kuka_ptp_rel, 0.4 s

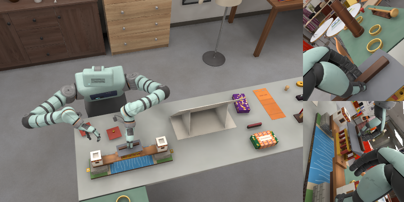R joints 104 76 -43 121 103 -72 35, 575 -97 165, 37 12 -92, 49 82 30, 47, tips 13 10 105, 18 69 105, 3 69 105. L joints 134 60 -75 91 -129 93 -144, 677 88 188, 9 -11 -99, -100 2 -9, 9, tips 13 -29 105, 18 -51 106, 4 -50 103. Torso joints 42. Base. Camera 1390 34 1445, -61 16 -78, 25 97 0

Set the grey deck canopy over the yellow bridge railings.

R: PTP_REL {A1 -0.02, A2 0.06, A3 0.03, A4 0.04, A5 0.02, A6 0.02, A7 0.00}
R: GRIP(47.2)
L: PTP_REL {A1 -2.28, A2 0.68, A3 1.70, A4 -0.45, A5 3.41, A6 -2.24, A7 -2.36}
L: GRIP(0.0)
